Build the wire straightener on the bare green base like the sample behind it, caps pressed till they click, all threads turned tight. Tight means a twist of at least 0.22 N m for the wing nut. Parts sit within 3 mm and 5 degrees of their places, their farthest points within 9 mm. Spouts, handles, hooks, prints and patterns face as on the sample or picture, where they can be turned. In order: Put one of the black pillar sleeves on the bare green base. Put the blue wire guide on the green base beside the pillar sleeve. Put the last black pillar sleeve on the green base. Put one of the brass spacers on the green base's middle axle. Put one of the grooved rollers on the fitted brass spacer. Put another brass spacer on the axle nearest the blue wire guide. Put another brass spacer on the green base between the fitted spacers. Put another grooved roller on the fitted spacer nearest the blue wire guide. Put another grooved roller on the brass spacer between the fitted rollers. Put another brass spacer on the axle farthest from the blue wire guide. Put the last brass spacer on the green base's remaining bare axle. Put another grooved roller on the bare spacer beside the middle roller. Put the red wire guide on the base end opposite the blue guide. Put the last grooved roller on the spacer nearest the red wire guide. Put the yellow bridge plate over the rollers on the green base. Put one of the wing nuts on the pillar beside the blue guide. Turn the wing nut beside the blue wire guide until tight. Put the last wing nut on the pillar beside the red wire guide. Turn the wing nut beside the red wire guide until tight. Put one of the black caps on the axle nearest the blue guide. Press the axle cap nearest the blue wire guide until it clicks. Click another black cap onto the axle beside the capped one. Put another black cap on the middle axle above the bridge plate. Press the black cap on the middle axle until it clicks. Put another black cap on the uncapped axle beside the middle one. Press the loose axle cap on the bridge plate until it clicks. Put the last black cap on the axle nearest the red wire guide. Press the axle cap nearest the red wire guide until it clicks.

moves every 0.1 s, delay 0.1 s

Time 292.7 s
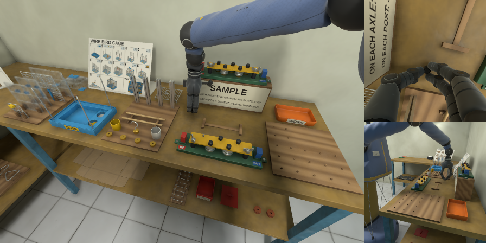C542 R519628418501600500493500400004t500486676i515515678m485511678e588507339

R505454470500485500500
R507463455499482500500e524466477
R509477444499481500500e530471476
R510489438499482500500e533479477
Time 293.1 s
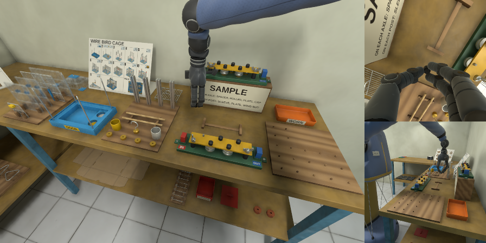C542 R522613398500600501520501402004t500486676i515515678m485511678e598492329

R510498436499482500500e533486479
R509502437499481500500e531490481
R507508444498483500500e525495486
R506514455498486500500e519501492
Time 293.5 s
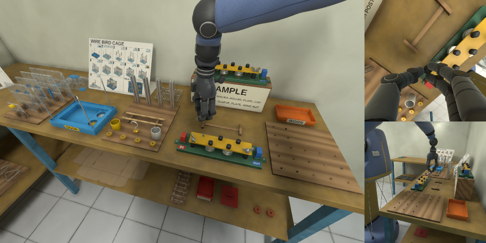C542 R526614374500600501544501410004t500486676i515515678m485511678e611486320

R503518473498492500500
R501518489499497500500
R499513498
R498506500
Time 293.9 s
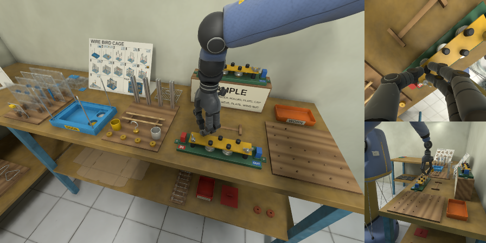C542 R527621369500600500549500413004t500486676i515515678m485511678e614489321

hold
hold
hold
hold
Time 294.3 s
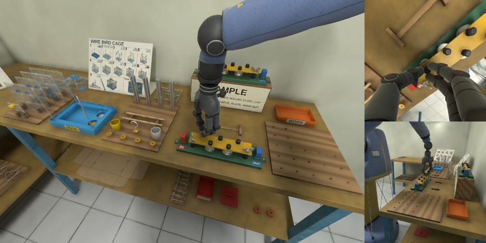C542 R527621369500600500549500413004t500486676i515515678m485511678e614489321

hold
R498501499
R497503499
R497504499
R498504499
R499504499
